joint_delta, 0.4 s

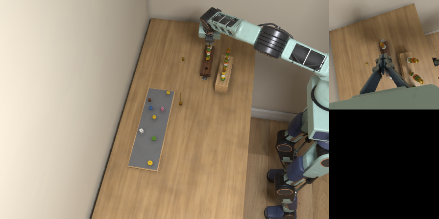R joints -19 55 -57 92 29 44 51, 545 -290 152, 1 -43 -90, -100 1 -1, 0. Torso joints 439. Base. Camera 483 1000 1468, 13 -55 -83, -98 -18 -3

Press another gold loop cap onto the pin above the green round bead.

R502507506503504491501499
